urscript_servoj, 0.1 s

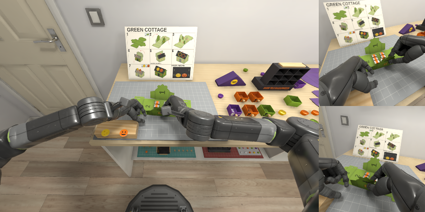R joints 67 39 -81 132 12 -75 109, 446 -17 73, 29 51 -81, 96 -14 25, 0, tips 16 38 124, 17 49 125, 7 45 63, -10 43 56, -22 41 51. L joints 59 53 -65 129 46 -59 81, 419 71 55, -5 -53 -85, -100 10 0, 10, tips 15 -29 124, 16 -64 126, 7 -43 74, -10 -40 66, -22 -39 59. Torso joints 257. Base. Head 0 45. Camera 107 0 493, 65 0 -76, 0 -100 0
servoj([1.1666, 0.6842, -1.4100, 2.2993, 0.2152, -1.3036, 1.9080]) # right
rq_move(255) # right
set_thumb([0.016, 0.038, 0.124]) # right
set_index([0.017, 0.049, 0.125]) # right
set_middle([0.007, 0.045, 0.063]) # right
set_ring([-0.010, 0.043, 0.056]) # right
set_little([-0.022, 0.041, 0.051]) # right
servoj([1.0349, 0.9169, -1.1414, 2.2600, 0.8037, -1.0329, 1.4191]) # left
rq_move(229) # left
set_thumb([0.015, -0.029, 0.124]) # left
set_index([0.016, -0.064, 0.126]) # left
set_middle([0.007, -0.043, 0.074]) # left
set_ring([-0.010, -0.040, 0.066]) # left
set_little([-0.022, -0.039, 0.059]) # left
set_torso([0.257])
set_base([0.000, 0.000, 0.0000])
set_head([-0.0007, 0.7871])

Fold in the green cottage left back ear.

servoj([1.1629, 0.6820, -1.4143, 2.2931, 0.2132, -1.3018, 1.9074]) # right
set_thumb([0.016, 0.049, 0.120]) # right
set_index([0.019, 0.040, 0.122]) # right
set_little([-0.021, 0.041, 0.052]) # right
servoj([1.0417, 0.8943, -1.1437, 2.2270, 0.8064, -1.0292, 1.4050]) # left
set_index([0.015, -0.065, 0.126]) # left
set_middle([0.007, -0.044, 0.074]) # left
set_little([-0.021, -0.039, 0.059]) # left
set_base([0.000, 0.000, 0.0002])
set_head([0.0010, 0.7865])
